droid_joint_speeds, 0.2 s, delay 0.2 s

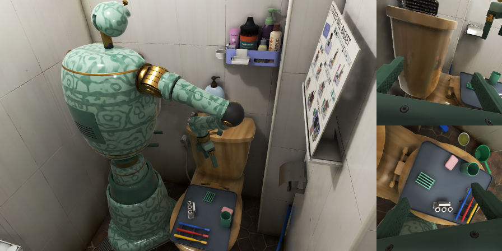R joints 40 75 -95 128 55 -87 -48, 206 -388 293, -2 -30 -96, -55 -79 26, 97. L joints -12 2 -14 65 139 -71 55, 262 5 236, 46 -89 0, -89 -46 -1, 106. Torso joints 324. Base. Camera -608 -885 1228, 64 49 -60, 56 -83 -7

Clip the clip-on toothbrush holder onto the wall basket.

[-0.63, -0.52, -0.14, -0.53, -0.95, 0.02, 1.01, 0.12, 0.00, 0.00, 0.00, 0.00, 0.00, 0.00, 0.00, 0.04, 0.000, 0.000, 0.000, 0.00]
